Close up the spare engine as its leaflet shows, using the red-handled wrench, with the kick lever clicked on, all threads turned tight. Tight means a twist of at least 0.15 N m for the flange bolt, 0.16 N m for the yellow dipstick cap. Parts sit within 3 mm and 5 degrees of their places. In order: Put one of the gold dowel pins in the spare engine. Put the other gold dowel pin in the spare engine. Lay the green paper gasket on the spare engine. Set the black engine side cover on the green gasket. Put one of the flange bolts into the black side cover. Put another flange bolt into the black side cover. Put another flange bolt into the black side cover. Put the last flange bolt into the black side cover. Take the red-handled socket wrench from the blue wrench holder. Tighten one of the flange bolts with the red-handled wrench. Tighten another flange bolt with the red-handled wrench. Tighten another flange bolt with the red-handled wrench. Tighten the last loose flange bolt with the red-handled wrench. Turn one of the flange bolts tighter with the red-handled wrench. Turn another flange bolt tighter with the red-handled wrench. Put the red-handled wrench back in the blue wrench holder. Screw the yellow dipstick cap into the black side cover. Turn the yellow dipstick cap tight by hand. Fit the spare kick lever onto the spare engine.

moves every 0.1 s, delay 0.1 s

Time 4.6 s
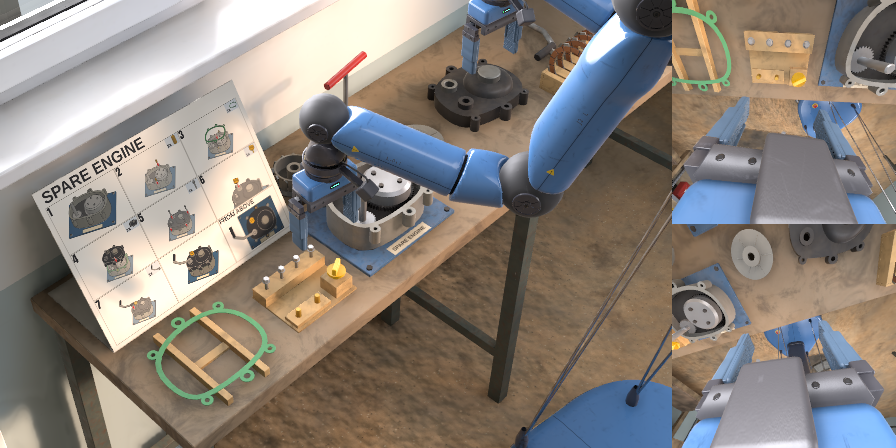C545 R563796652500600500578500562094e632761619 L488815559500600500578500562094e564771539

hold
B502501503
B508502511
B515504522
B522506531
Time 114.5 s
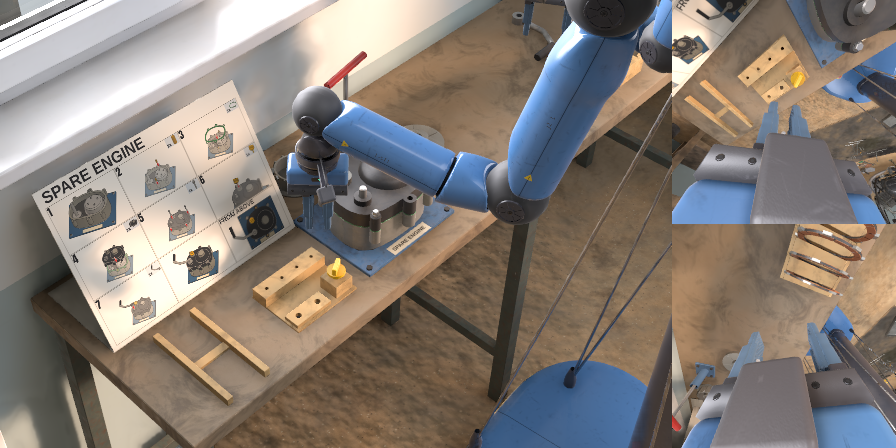C545 R597814699500600500597500476064e636773632 L485814562500600500600500503019e560773537

L500500500499500500500
hold
hold
B500500501
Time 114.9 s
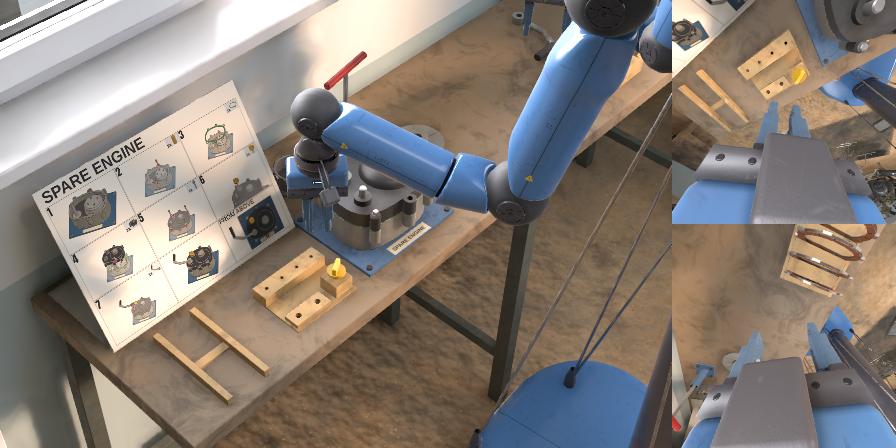C545 R597814699500600500597500476064e636773632 L485814561500600500600500506019e559773537

B499497509
B498492523
B496486538
B495482551
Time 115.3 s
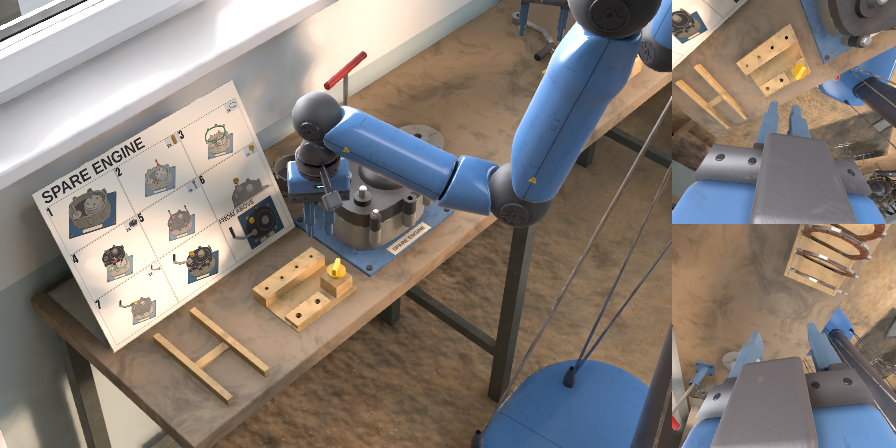C545 R593814699500600500598500479064e634773633 L486814557500600500600500510019e561773536

B494478560
B494476566
B494476568
B494477565
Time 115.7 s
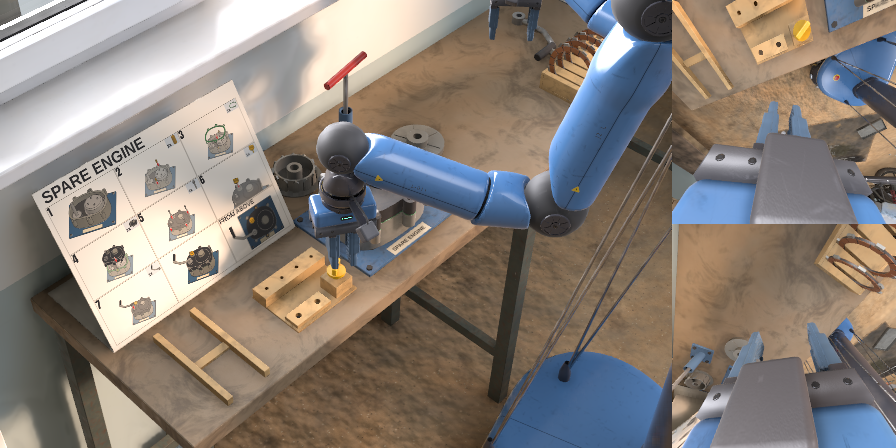C545 R577814697500600500600500497064e629773639 L497814538500600500596500527019e574773531

B495480558
B496483549
B497488535
B498494519
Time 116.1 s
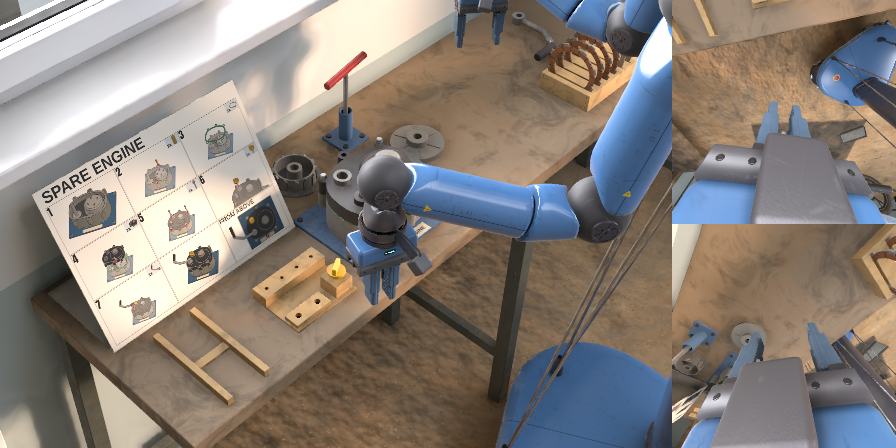C545 R560814692500600500599500515064e622773644 L511814521500600500590500544019e588773528

hold
hold
hold
hold
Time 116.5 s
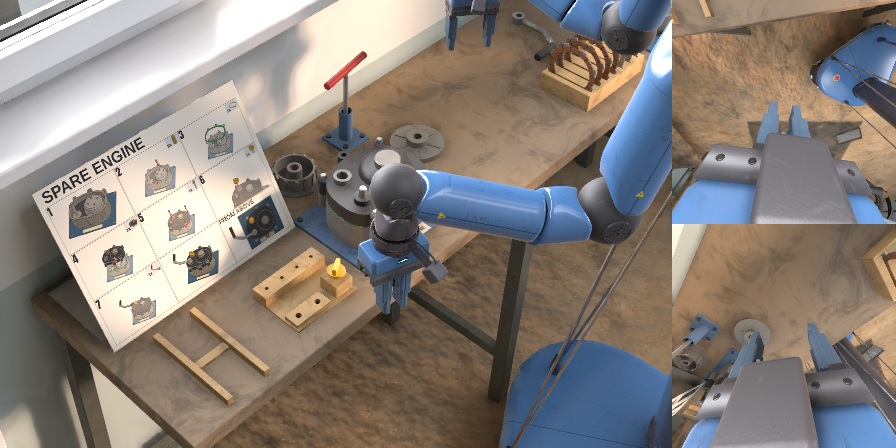C545 R557814690500600500598500518064e621773645 L514814518500600500588500547019e591773527

hold
hold
R488497496500505500497
R474495490500510501500
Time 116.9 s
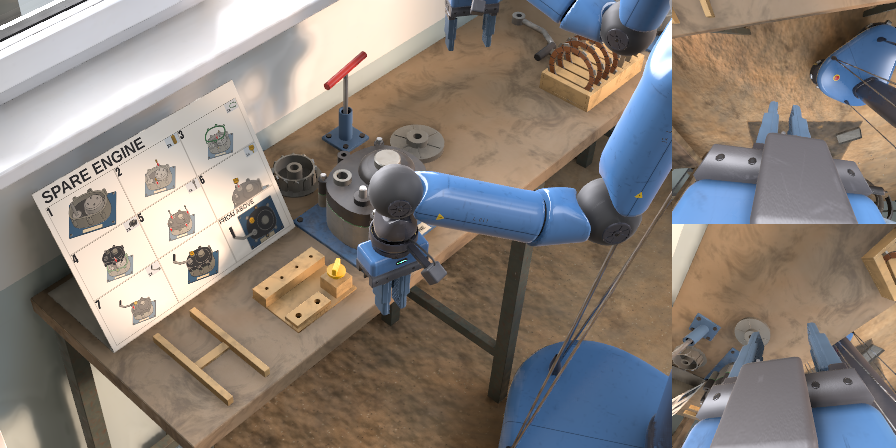C545 R557814690500600500598500518064e621773645 L514814518500600500588500547019e591773527

R460495485500515502500
R450496481500519502500
R445496480500520502500
R444497480500521502493
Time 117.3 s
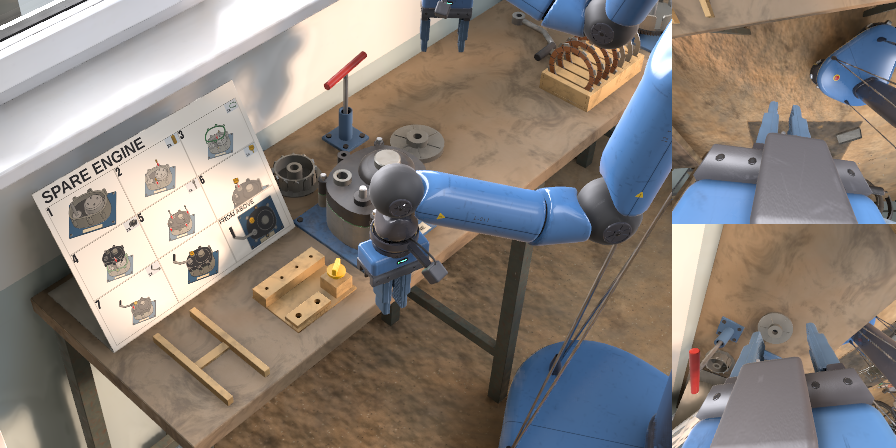C545 R541812684498600501600502496061e611771647 L514814518500600500588500547019e591773527

R444497479500522503500
R445497480500521503500
R453497483500518502500
R461498486501515502500
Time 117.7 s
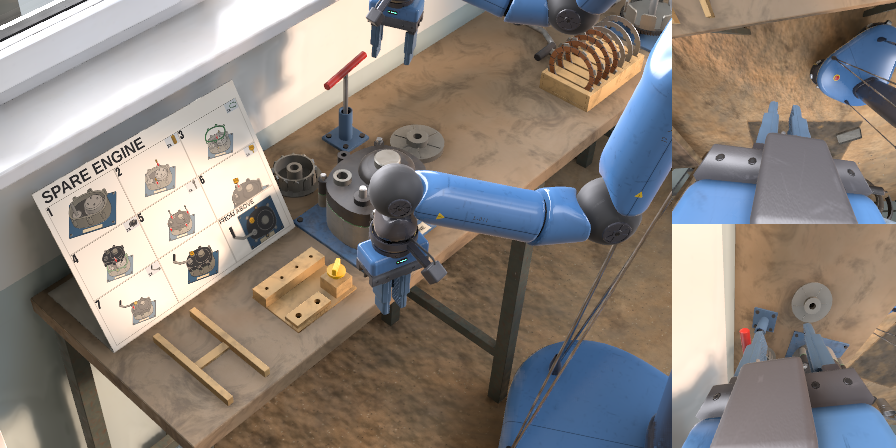C545 R516811674496600502593504464054e594764648 L514814518500600500588500547019e591773527

R466499488501513502500
R471498490500511502500
R483498494500506501500
hold
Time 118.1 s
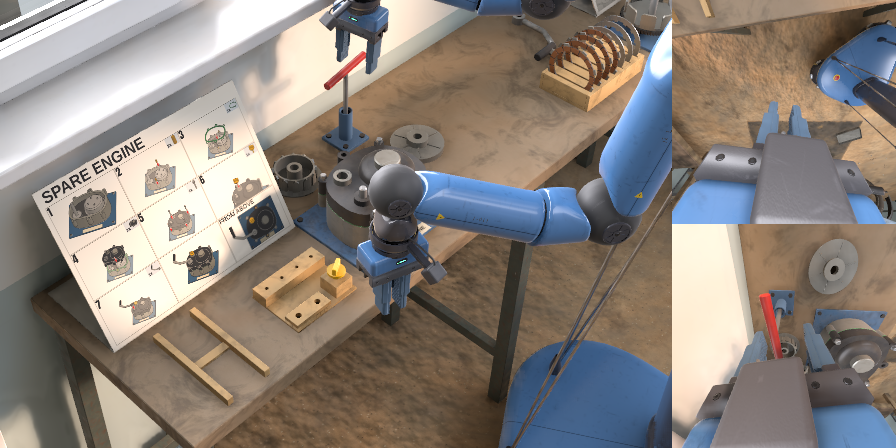C545 R500810669495600504584506445054e581756647 L514814518500600500588500547019e591773527

hold
R501500501500500501500
hold
R500501500
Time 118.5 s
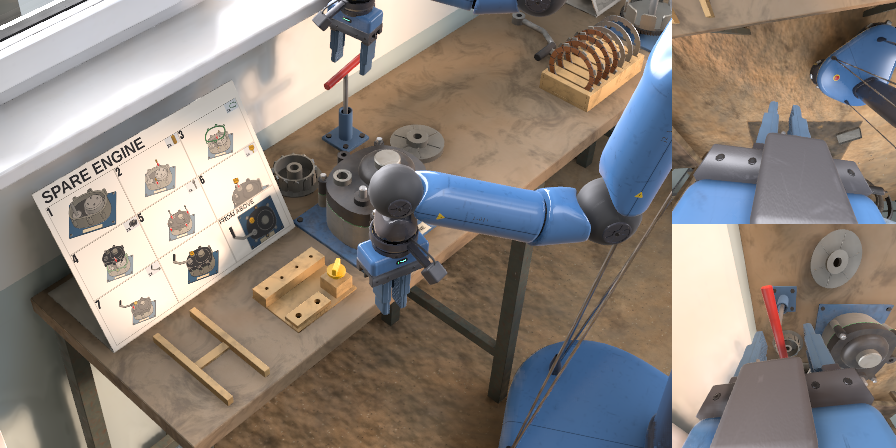C545 R499810668494600504583507444054e580755647 L514814518500600500588500547019e591773527

R500510500
R499521500
R499527501
R499528502
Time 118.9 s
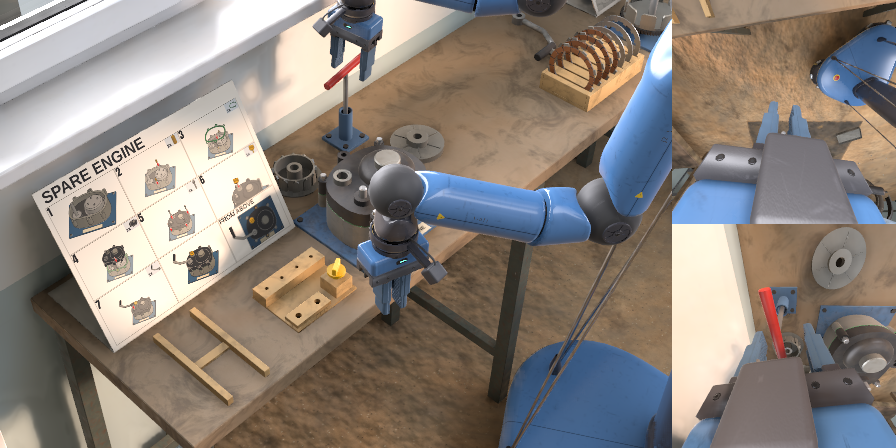C545 R499815668494600504583507444054e580755647 L514814518500600500588500547019e591773527

R499529502
R499529501
R499526501
R499521501
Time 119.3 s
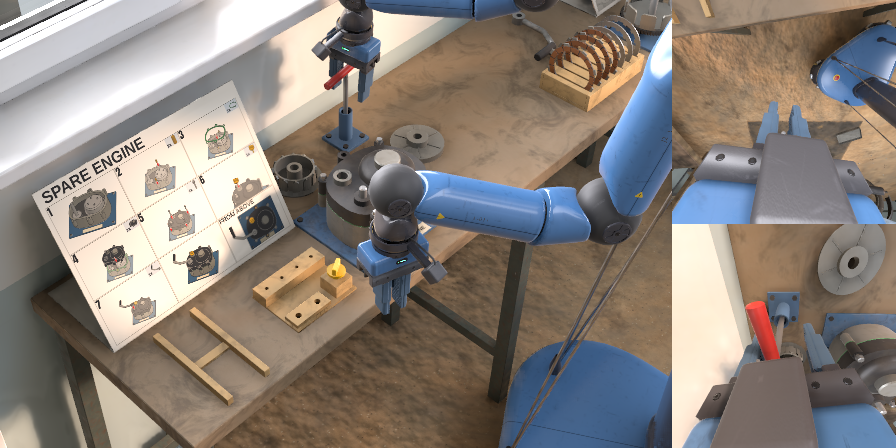C545 R498829669494600504583507444054e578753648 L514814518500600500588500547019e591773527

R500512500
R500503500
hold
R501502499500500500460
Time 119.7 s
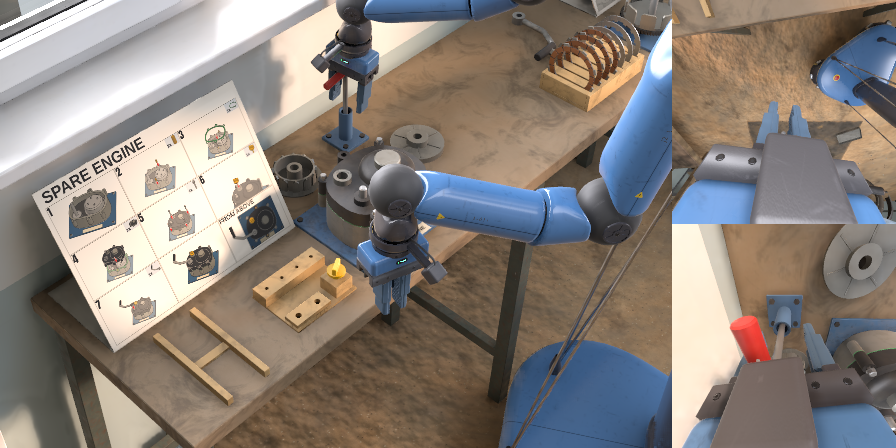C545 R498834669494600504583507444054e575750649 L514814518500600500588500547019e591773527

R501502499500500500460
R501502499500500500460
R501501500499500499460
R501502499499500499461
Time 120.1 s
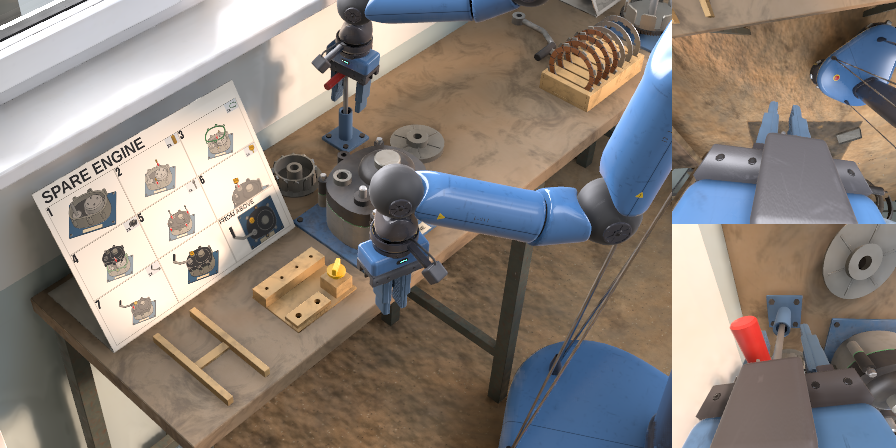C545 R498834669494600505583508444039e576751649 L514814518500600500588500547019e591773527

hold
hold
R501502500
hold
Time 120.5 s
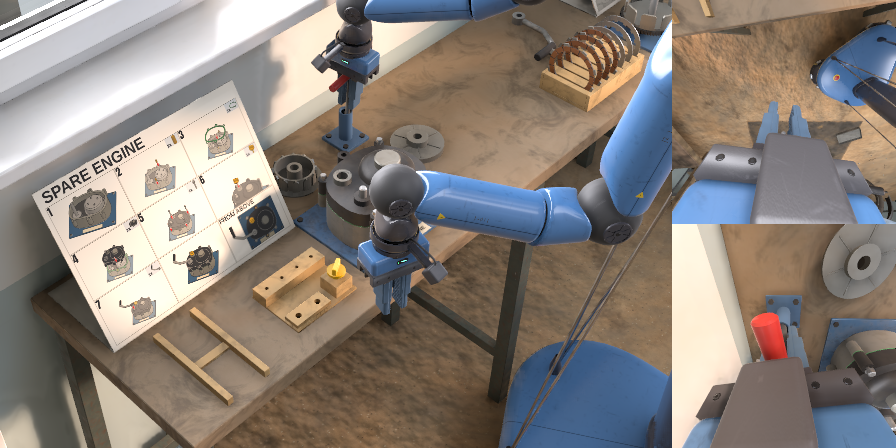C545 R498834669494600504583507444011e575750649 L514814518500600500588500547019e591773527

hold
hold
hold
R501492499500500500500
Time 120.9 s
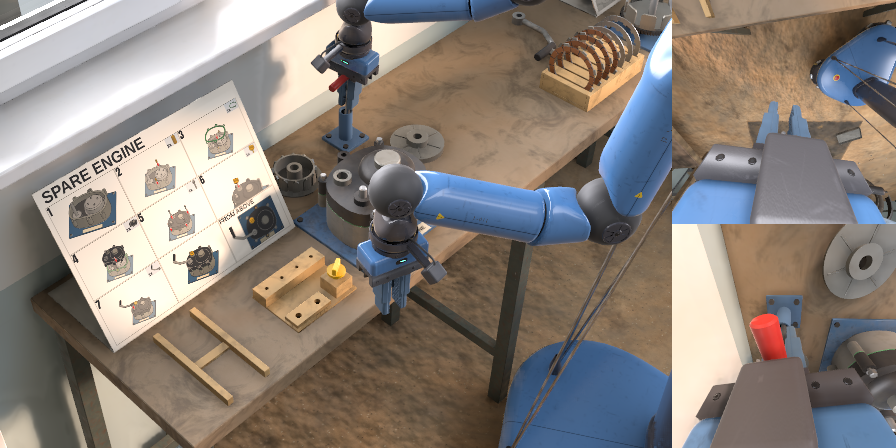C545 R498835669494600504583507444009e575750649 L514814518500600500588500547019e591773527

R501484499
R501479499
R501476500500500500500
R502476499501500502500
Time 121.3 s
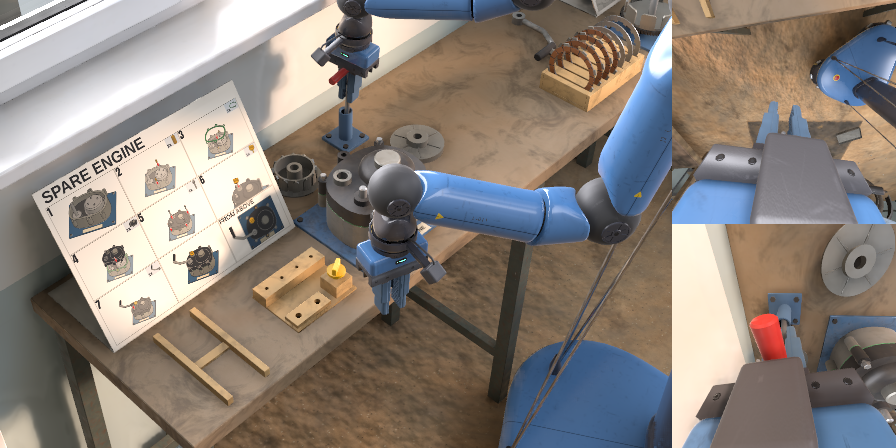C545 R498829669494600504583507444009e578753648 L513814518500600500588500547019e591773527

R503477498502500503500
R503478498502500503500
R502479498502497502500
R503485495501478501500
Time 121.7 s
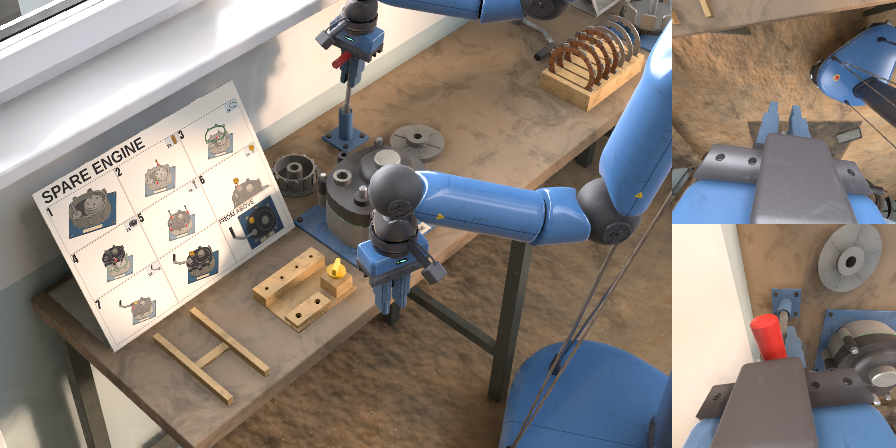C545 R499819669490599506582512444009e583757647 L514814518500600500588500547019e591773527

R505491491500458499500
R506494490500451498500
R507494489500449499500
R507495488500448499500
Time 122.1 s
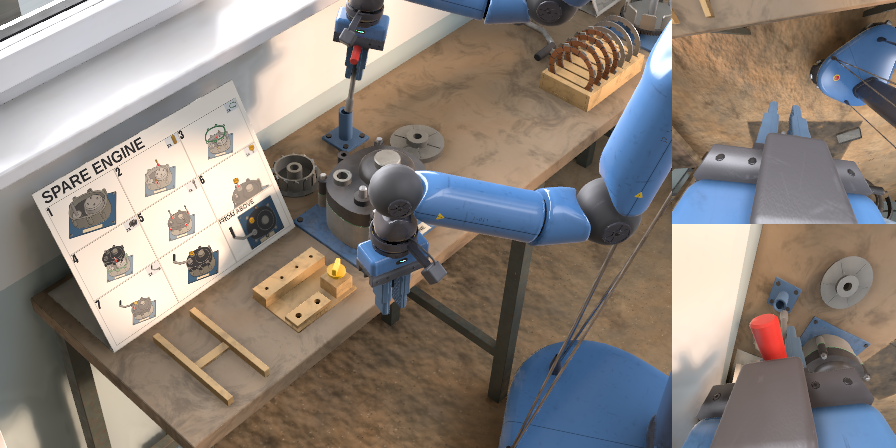C545 R501814665488599501599512493009e585759646 L514814518500600500588500547019e591773527

R507495488500449498500
R506494488501449498500
R505495488501448499500
R506496488501448499500
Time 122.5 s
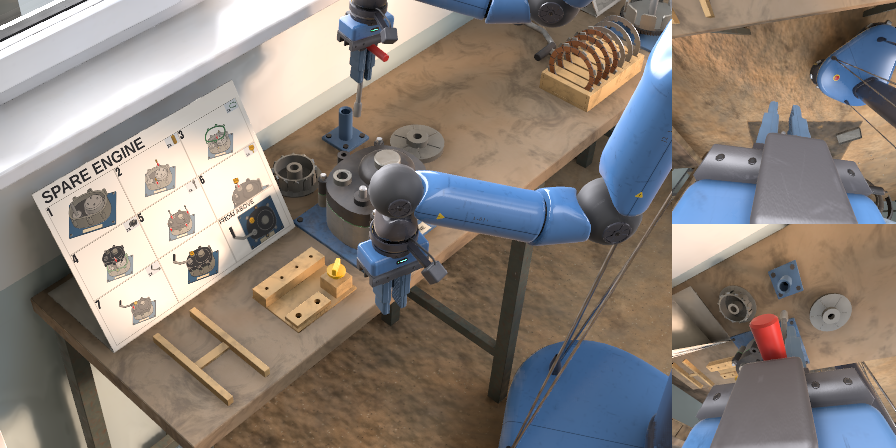C545 R504812660493600494574509566009e586759646 L514814518500600500588500547019e591773527

R506496489501449499500
R505495489501449500500
R505495489501449500500
R506495489502448500500
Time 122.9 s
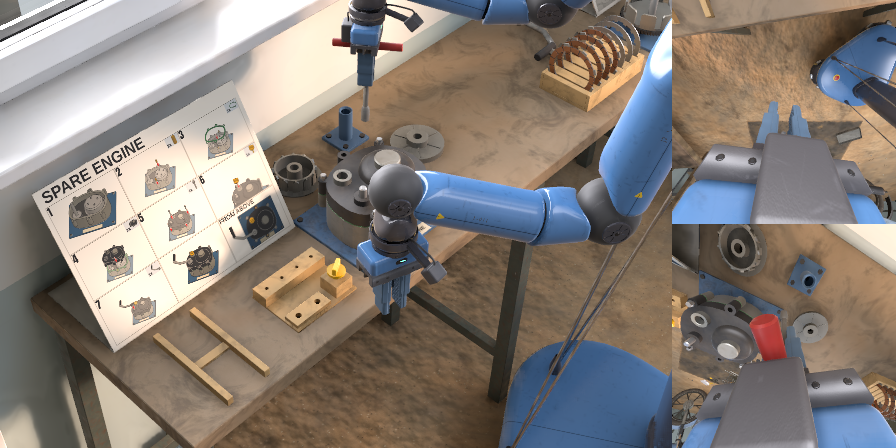C545 R506811655499600492505508600009e585759644 L514814518500600500588500547019e591773527

R505496489502448500500
R505497489501449501500
R504496488500449501500
R504496489501449501500
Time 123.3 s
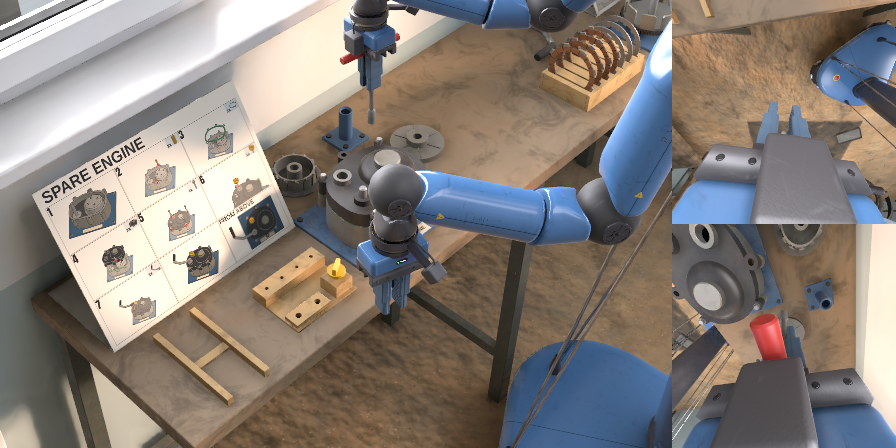C545 R508809650503600496432505573009e585759641 L514814518500600500588500547019e591773527

R504496489501449501500
R503497489500448501500
R503497488499449501500
R503497489499454502500
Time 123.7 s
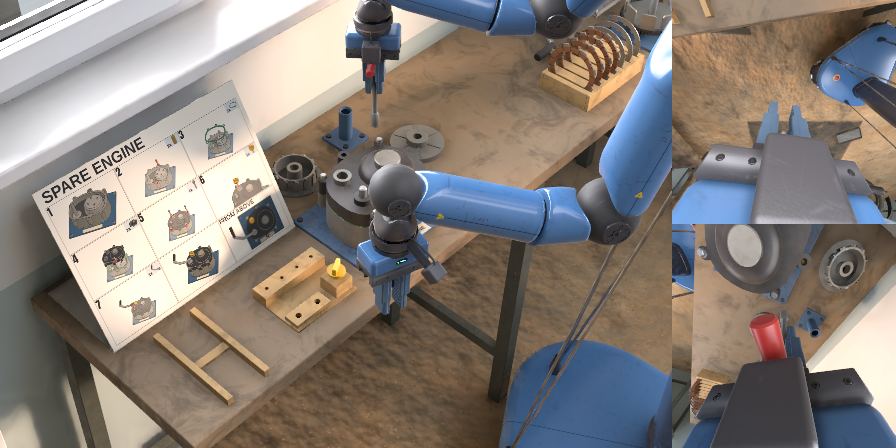C545 R510808645504600500400504503009e587761638 L514814518500600500588500547019e591773527

R503497491499459502500
R502497492500464501500
R502498492500468500500
R502498493499470500500
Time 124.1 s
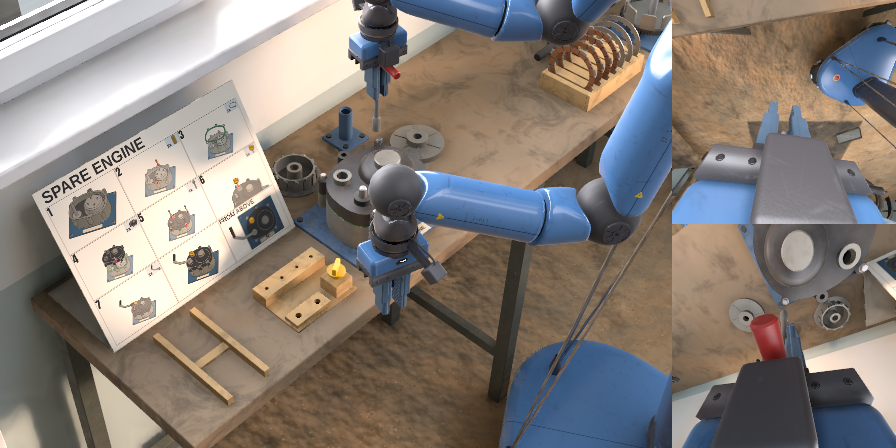C545 R511807641501600501419501442009e589762636 L514814518500600500588500547019e591773527

R502498493499471501500
R502498493499471501500
R502497493499472500500
R501498496500483500500
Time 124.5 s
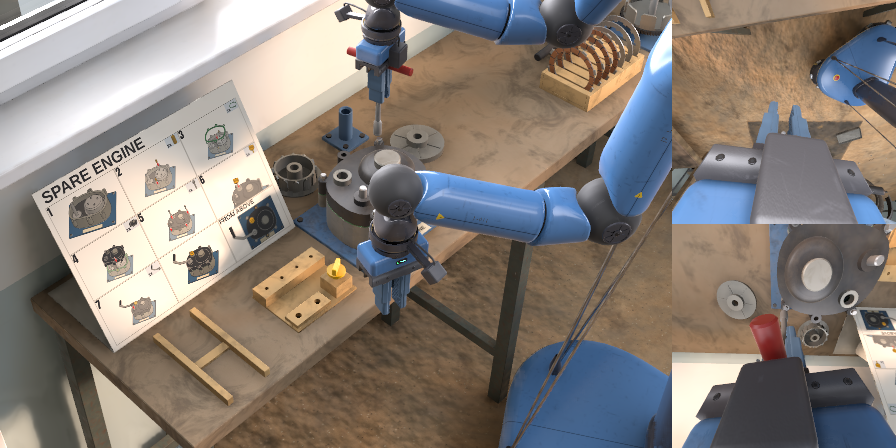C545 R512807638500600500453500412009e590763635 L514814518500600500588500547019e591773527

R501499499500495500500
hold
R500499500
hold
